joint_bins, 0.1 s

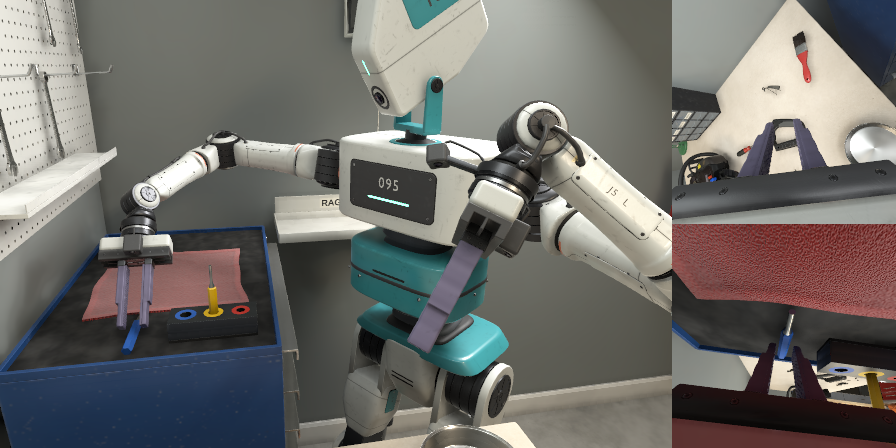R joints 102 70 -113 96 127 -42 130, 549 -267 30, 40 60 -70, -83 56 0, 27. L joints 66 66 -26 130 79 -103 -12, 450 295 204, 61 -8 -79, -72 -47 -51, 32. Torso joints 390. Base. Camera 828 538 477, -67 -67 -32, -71 71 1

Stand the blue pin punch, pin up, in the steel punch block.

126 128 128 127 129 129 126 0 128 128 128 128 128 128 128 64 128 128 128 128
